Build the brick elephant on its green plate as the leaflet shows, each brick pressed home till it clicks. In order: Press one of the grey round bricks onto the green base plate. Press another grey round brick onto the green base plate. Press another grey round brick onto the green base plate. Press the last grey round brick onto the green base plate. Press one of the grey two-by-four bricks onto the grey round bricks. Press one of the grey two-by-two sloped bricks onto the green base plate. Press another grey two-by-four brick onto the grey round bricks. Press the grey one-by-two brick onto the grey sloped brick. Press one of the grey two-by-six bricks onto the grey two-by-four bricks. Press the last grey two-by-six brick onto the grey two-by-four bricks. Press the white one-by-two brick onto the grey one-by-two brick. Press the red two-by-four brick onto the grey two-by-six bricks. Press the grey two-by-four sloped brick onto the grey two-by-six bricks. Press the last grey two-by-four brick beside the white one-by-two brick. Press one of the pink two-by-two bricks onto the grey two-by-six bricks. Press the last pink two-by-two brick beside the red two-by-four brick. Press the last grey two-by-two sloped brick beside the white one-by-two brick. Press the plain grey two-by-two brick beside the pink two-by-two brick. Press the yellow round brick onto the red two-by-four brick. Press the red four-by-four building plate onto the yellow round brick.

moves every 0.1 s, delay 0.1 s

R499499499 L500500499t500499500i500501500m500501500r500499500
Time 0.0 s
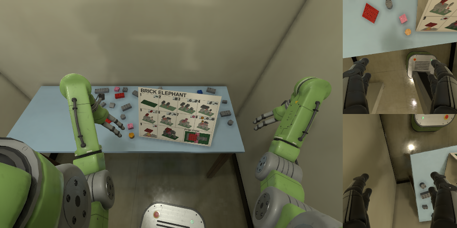C554 R621659347500600500401500516126t518426647i518574647m482574647r482426647e583623285 L429648337500600500599500484126t518574647i518426647m482426647r482574647e452611268

R496497498t500506500i500494500m500494500r500506500 L496502498t500494500i500506500m500506500r500494500
R491495495t500512500i500489500m500489500r500511500 L490505496500499500500t500489500i500512500m500512500r500488500
R483494492500499500500t500511500i500489500m500489500r500511500 L482508493500498500500t500489500i500511500m500511500r500489500
R473494488500497500500t500509499i500490499m500490499r500510499 L473512490500497500500t500491500i500511500m500511500r500489500
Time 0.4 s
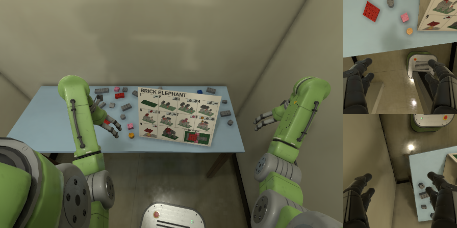C554 R618658346500600500401500516113t518435647i518565647m482565647r482435647e582623284 L426649336500600500599500485114t518565647i518436647m482436647r482564647e451612267

R464495485500493500500t500506500i500489500m500489500r500511500 L465517486499496500500t500494500i500511500m500511500r500489500
R457496482500488500500t500505500i500489500m500489500r500511500 L460520482499495500500t500495500i500511500m500511500r500489500
R454497481499486500500t500505500i500488500m500488500r500512500 L459521478499495500500t500495500i500511500m500511500r500489500
R453498480499485501500t500507500i500489500m500489500r500511500 L459521474499495500500t500493500i500511500m500511500r500489500
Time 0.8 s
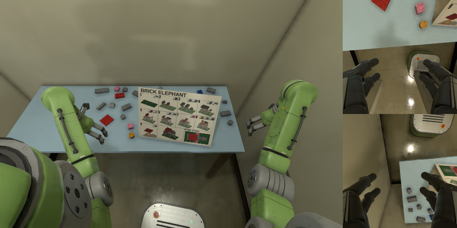C554 R602656339501600501400501503092t518444647i518552647m482552647r482448647e572622275 L411657330501600499600499491092t518556647i518449647m482449647r482551647e449617267

R452500480499485501500t500508500i500489500m500489500r500511500 L460520471499495500500t500492500i500509500m500509500r500491500
R452500480499485501500t500508500i500495500m500495500r500505500 L462519468499495501500t500491500i500504500m500504500r500496500
R453500480499485501500t500509500i500495500m500495500r500505500 L464520468499495501500t500491500i500503500m500503500r500497500e495508494
R453500480500485501500t500509500 L463520468499495501500t500501500i500505500m500505500r500495500
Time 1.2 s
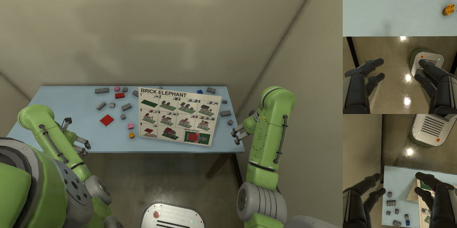C554 R581656331501600500402501481071t518454647i518541647m482541647r482459647e562621263 L394667317502600497600498499072t518546647i518458647m482458647r482542647e446622266

R453501481500485501500t500501500i500493499m500493499r500507499 L463521469499495501500t500492499i500520497m500520497r500480497
R452501481499485501500t500511498i500480496m500480496r500521496 L463523470499495501500t500497500i500500499m500500499r500500499
R452501480499485501500t500502500i500498500m500498500r500502500 L463523470499495501500t500491499i500505499m500505499r500495499
R452501480499485501500t500501500i500506501m500506501r500493501 L464523470498495502500t500501500i500490501m500490501r500510501
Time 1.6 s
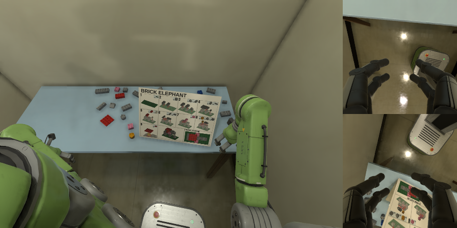C554 R561656322501600501409501459048t518464646i518528645m482528645r482473645e556622252 L378677304503600496600498507057t518540647i518467646m482467646r482533646e441627265

R453500480499485501500 L464523469498495502500t500501500
R454500480500485501500 L464522469499495501500
R458500482500487501500r500498500 L465521468499495501500
R464500484499489501500i500501500m500501500 L466521468499495502500
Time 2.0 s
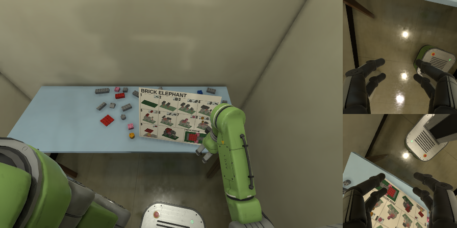C554 R541656314501600501420501440059t518462646i518537647m482537647r482462647e553622244 L362688290503600494599498515064t518540647i518460647m482460647r482540647e433630265

R473500488499493501500 L470519470499497502500
R482502491e501490493 L474516474e482506496
R491501495e501489494 L481512480e486506496
R497500498 L487508486e491501497
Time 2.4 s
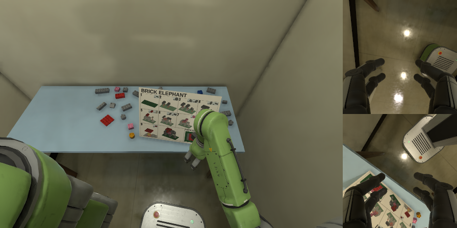C554 R530656309501600500425500434059t518462646i518537647m482537647r482462647e554619241 L350696278503600493598498518064t518540647i518460647m482460647r482540647e424631263

L493504493
L498501497
hold
hold
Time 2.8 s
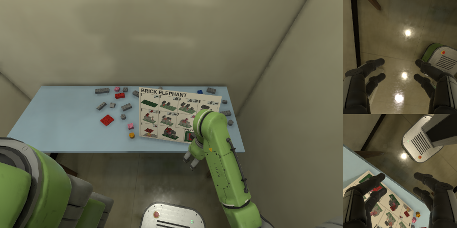C554 R529656309500600500425500434059t518462646i518537647m482537647r482462647e554618241 L347697275502600493598499518064t518540647i518460647m482460647r482540647e421631263

hold
hold
hold
L501498499
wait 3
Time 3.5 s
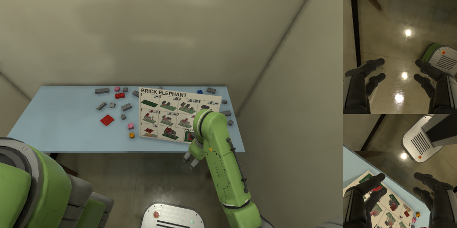C554 R529656309500600500425500434059t518462646i518537647m482537647r482462647e554618241 L347697275502600493598500518064t518540647i518460647m482460647r482540647e421631262

R501497499 L501497500
R501491499e500492499 L501491500e499492500
R501484499e500484499 L500483499e499483500
R501478499e500478500 L500476499e499478500
R501473499e500475500 L501472499e500477500
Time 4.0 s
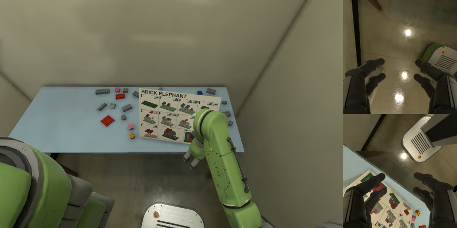C554 R529655309500600500425500434059t518462646i518537647m482537647r482462647e554618240 L347697275502600493598500518064t518540647i518460647m482460647r482540647e421631262

R501474499e500476500 L501474500e500477500
R501477499e500478500 L501477500e499478500
R501478499e500478500 L501478499e499478500
R501478500e500478500 L500478499e499478500
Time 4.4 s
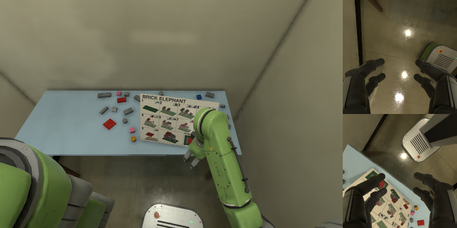C554 R530654309500600500425500434059t518462646i518537647m482537647r482462647e554617241 L347695275502600493598500518064t518540647i518460647m482460647r482540647e421631263

R501480500e500479500 L501479499e499479500
R501483499e500482499 L501482499e500480500
R501489499e500488499 L501488499e499484500
hold
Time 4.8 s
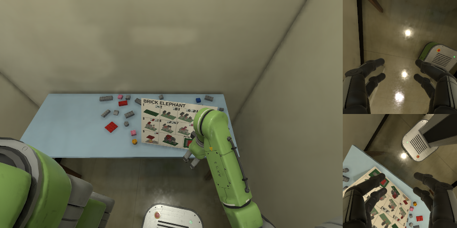C554 R530655309500600500425500434059t518462646i518537647m482537647r482462647e554617241 L347696275502600493598500518064t518540647i518460647m482460647r482540647e421630262

L501499500
hold
hold
hold
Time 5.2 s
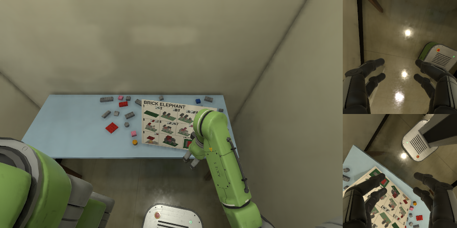C554 R530655309500600500425500434059t518462646i518537647m482537647r482462647e554618241 L347697275502600493598500518064t518540647i518460647m482460647r482540647e421630262

B502499498
B509497492
B518494484
B528490475
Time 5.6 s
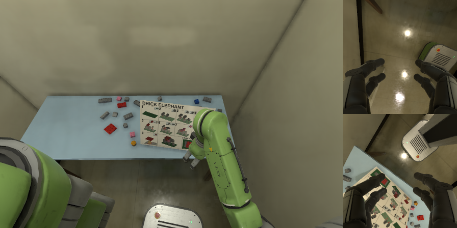C554 R530655310500600500425501434059t518462646i518537647m482537647r482462647e554618242 L348697276502600493598499518064t518540647i518460647m482460647r482540647e422630263

B537487467
B545484460
B551481454
B555479451
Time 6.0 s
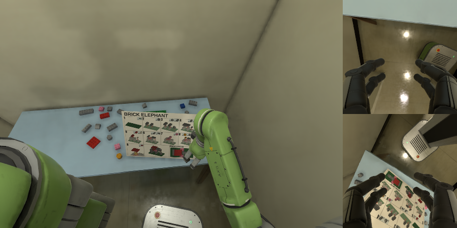C554 R530655310500600500425500434060t518462646i518537647m482537647r482462647e553618239 L348697276502600493598499518064t518540647i518460647m482460647r482540647e420630259

B556479449
B556479449
B554480451
B551481454
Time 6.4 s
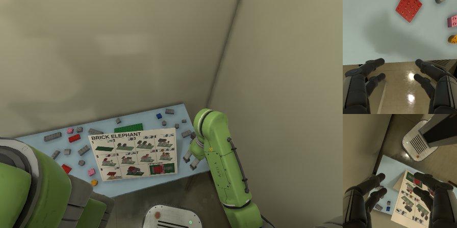C554 R530655309500600500425500434060t518462646i518537647m482537647r482462647e552617238 L347697275502600492598500518064t518540647i518460647m482460647r482540647e419630257

L500499498 B545483459
B538486466
B529490474
L499499496501499500500 B520493482
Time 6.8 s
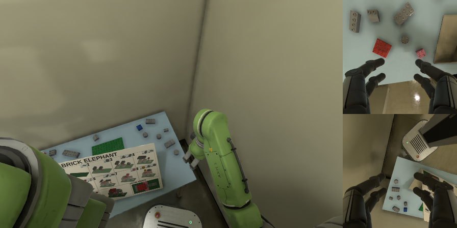C555 R529655308500600499425500434060t518462646i518537647m482537647r482462647e552617237 L347696274502600492598500518064t518540647i518460647m482460647r482540647e419630258

B510497491
L499500497
hold
L500500499
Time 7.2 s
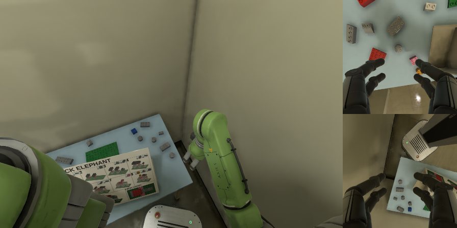C554 R529655308500600500425500434060t518462646i518537647m482537647r482462647e553617239 L347696274502600493598500519064t518540647i518460647m482460647r482540647e420630262

hold
hold
hold
hold
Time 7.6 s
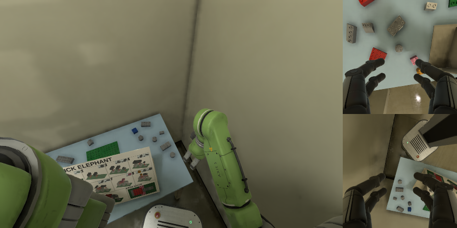C554 R530655309500600500425500434060t518462646i518537647m482537647r482462647e554618241 L347697275502600493598500519064t518540647i518460647m482460647r482540647e421630262

hold
hold
L500505498
L500512497
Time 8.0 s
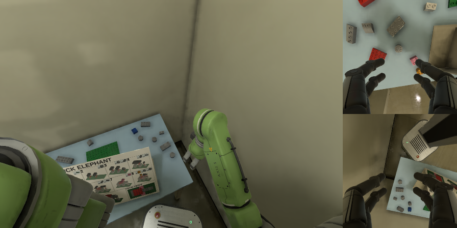C554 R529655309500600500425500434060t518462646i518537647m482537647r482462647e554618241 L347697275502600493598500519064t518540647i518460647m482460647r482540647e421630263

L500523497500498500500
L500531497499497500500
L500535498499496501500
L499535498499496501500
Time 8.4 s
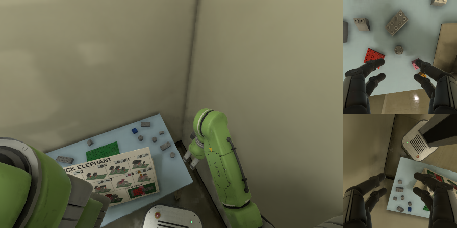C554 R529655309500600500425500434060t518462646i518537647m482537647r482462647e553618240 L347708274503600492598499522065t518540647i518460647m482460647r482540647e419632263

L500527498
L501517499500499501500
L501507500
L501501500
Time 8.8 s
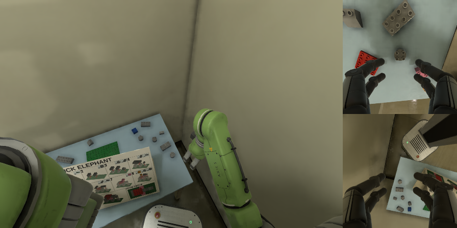C554 R530655309500600500425500434060t518462646i518537647m482537647r482462647e554618241 L347719274503600491597499525065t518540647i518460647m482460647r482540647e417632263

hold
hold
L501505500500497501500t500497500i500503500m500503500r500497500
L501512501500494501500t500492500i500508500m500508500r500492500
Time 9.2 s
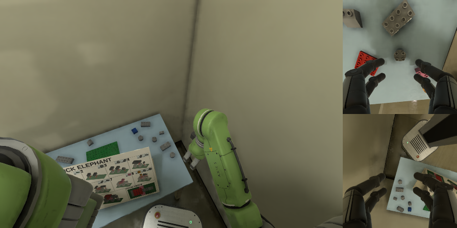C554 R530655309500600500425500434060t518462646i518537647m482537647r482462647e554618241 L346719274502600491597500526064t518540647i518460647m482460647r482540647e416633263

L502517501500495500500t500488500i500512500m500512500r500488500
L501517500t500488500i500512500m500512500r500488500
L501512499t500488500i500512500m500512500r500488500
L501506499t500499500i500505500m500505500r500495500
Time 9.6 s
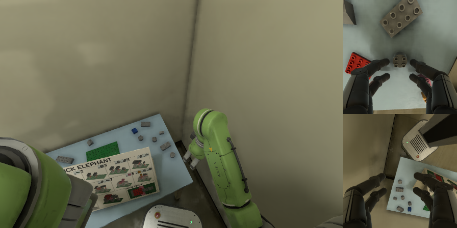C554 R530655309500600500425500434060t518462646i518537647m482537647r482462647e554618240 L347727274503600491595500531039t518526647i518472647m482472647r482528647e414632264

L502502500t500492498i500511497m500511497r500489497
L501500500t500497500i500502500m500502500r500498500
Lt500499500i500502500m500502500r500498500
Lt500489496i500517494m500514495r500486495
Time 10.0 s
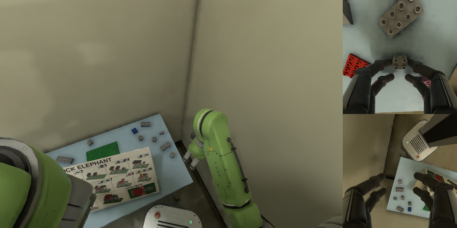C554 R530655309500600500425500434060t518462646i518537647m482537647r482462647e554618241 L347728274503600492595500531029t518522647i518477646m482480646r482520646e413632264

L501499500t500479491i500532486m500528487r500472487
L504496505t500474488i500537481m500532483r500468483
L507493511m500519489r500481489
L512489519500499500500t500472488i500537481m500520490r500480490
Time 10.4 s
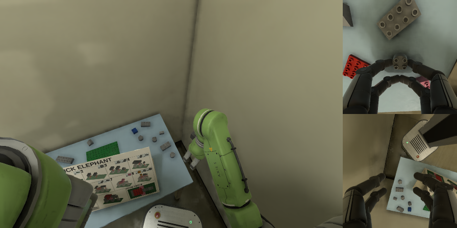C554 R530655309500600500425500434060t518462646i518537647m482537647r482462647e554618241 L348727276503600492595500531025t518521646i518480646m482495640r482505640e414632265

L516485527
L520482534500499500500m500520489r500480489
L524481539501498500500
L527483540501498500500
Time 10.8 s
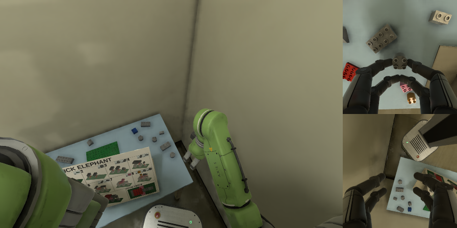C554 R530655309500600500425500434060t518462646i518537647m482537647r482462647e554617240 L355720289502600491594501533025t518520646i518479646m482495641r482505641e421634267

L529486541500498500500
L530490542500497500500
L531494542
L533500540501498499500
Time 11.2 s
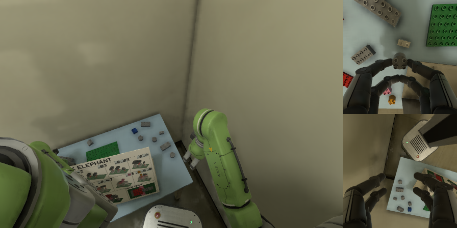C554 R529655309500600500425500434060t518462646i518537647m482537647r482462647e553617240 L367715308501600492593502536025t518520646i518479646m482495641r482505641e428634272

L533504537501498499500e509502511
L530507531501498500500e509503509
L526507524e508502507
L520506516e505501505
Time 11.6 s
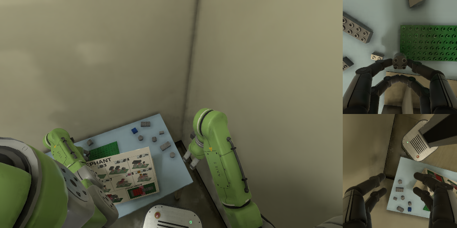C554 R529655309500600500425500434060t518462646i518537647m482537647r482462647e553617240 L380717323501600492592502539025t518520646i518479646m482495641r482505641e433634276

L514504510e503501504
L507502504e501500502
Le500500501
hold
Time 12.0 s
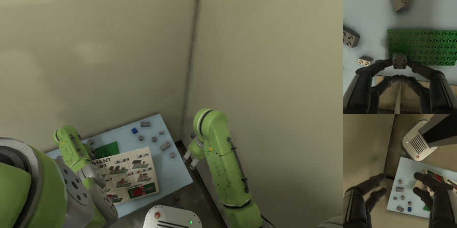C554 R529655309500600500425500434060t518462646i518537647m482537647r482462647e553617240 L385719327502600492592502539025t518520646i518479646m482495641r482505641e434634278

hold
L501500499500499499500
L501502499
L500506499
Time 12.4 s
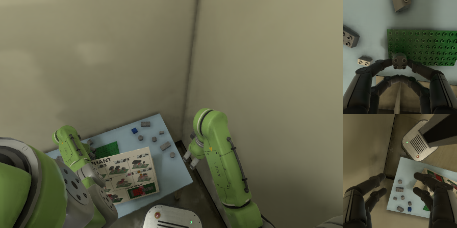C554 R529655309500600500425500434060t518462646i518537647m482537647r482462647e553617240 L385719328503600492592501539025t518520646i518479646m482495641r482505641e434634278

L500509499
L500509499
L501508498
L501505499
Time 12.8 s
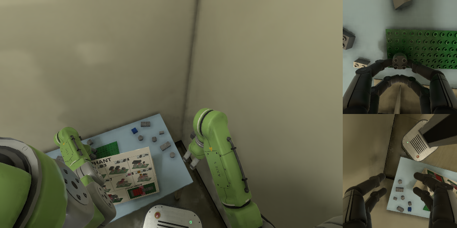C554 R529655309500600500425500434060t518462646i518537647m482537647r482462647e553617240 L385723327503600492592500539025t518520646i518479646m482495641r482505641e433634280

L501503499
hold
hold
hold
L501503499
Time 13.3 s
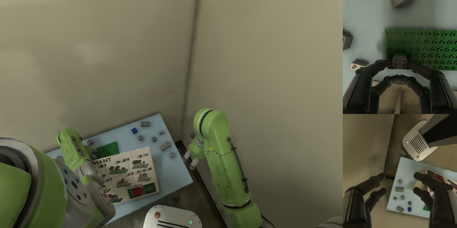C554 R529655309500600500425500434060t518462646i518537647m482537647r482462647e553617240 L385725327503600492592501539025t518520646i518479646m482495641r482505641e433634280

L502506498
L502509497
L503513496
L503511496
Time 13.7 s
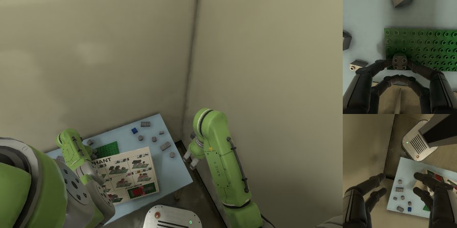C554 R529655309500600500425500434060t518462646i518537647m482537647r482462647e553617241 L385726328502600493592501539025t518520646i518479646m482495641r482505641e432634280

L503510496
L502507497
L501503498
L501501498
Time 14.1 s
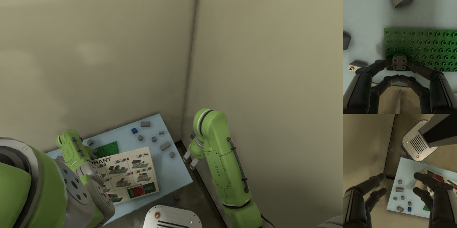C554 R529655309500600500425500434060t518462646i518537647m482537647r482462647e553617241 L384726328502600494592500540025t518519646i518479646m482495641r482505641e432635281

L501499499
hold
hold
hold
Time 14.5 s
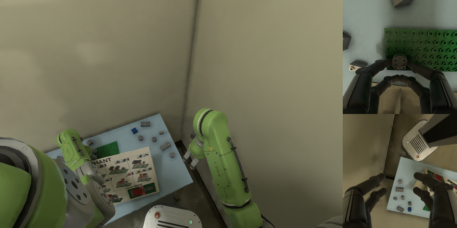C554 R529655309500600500425500434060t518462646i518537647m482537647r482462647e553617240 L385726327503600493592500539025t518520646i518479646m482495641r482505641e432634280

Lt500486495i500521493m500511495r500489495
L501499498t499500500i500501500m500501500r500499500
Lt500501500i500499500m500499500r500501500
Lt500501500i500499500m500499500r500501500
Lt500501499i500499499m500499499r500501499
L500498499t500502500i500498500m500498500r500502500
L500497499t500509500i500491500m500485503r500515503
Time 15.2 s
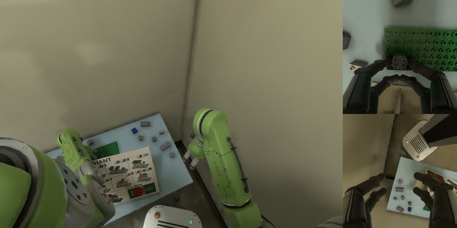C554 R529655309500600500425500434060t518462646i518537647m482537647r482462647e553617240 L385726327503600492592501539030t518522646i518476646m482493642r482507642e432634280

L501494500t500514500i500486500m500477504r500523504
L502489500t500516500i500484500m500473503r500527503
L503483501t500510500i500490500m500481502r500519502
L510477504500503500500t500504500i500496500m500489501r500511501
